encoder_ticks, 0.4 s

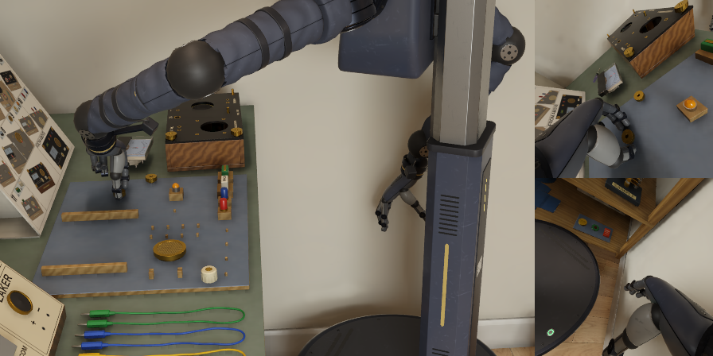R joints -44 21 -14 86 -5 -22 25, 70 -264 533, -33 -3 -94, 94 7 -33, 96, tips 15 -12 123, 21 106 124, 4 106 125, -13 107 122, -28 104 102. L joints 72 67 -101 84 125 -41 -71, 508 351 849, 0 0 -100, -44 90 0, 32, tips 15 -23 124, 24 -70 125, 7 -70 125, -10 -40 66, -21 -39 60. Torso joints 741. Base. Camera -462 1712 1658, 38 -82 -44, -91 -41 -4
1546,2288,1885,3031,1996,1794,2333,96,15,-12,123,21,106,124,4,106,125,-13,107,122,-28,104,102,2868,2805,898,2999,3473,1578,1245,32,15,-23,124,24,-70,125,7,-70,125,-10,-40,66,-21,-39,60,741,0,0,2048

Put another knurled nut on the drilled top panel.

1546,2288,1885,3031,1996,1794,2333,96,15,-12,123,21,106,124,4,106,125,-13,107,122,-28,104,102,2855,2803,903,2993,3481,1586,1231,23,15,-32,124,24,-62,125,7,-62,126,-10,-41,65,-21,-39,60,741,0,0,2048
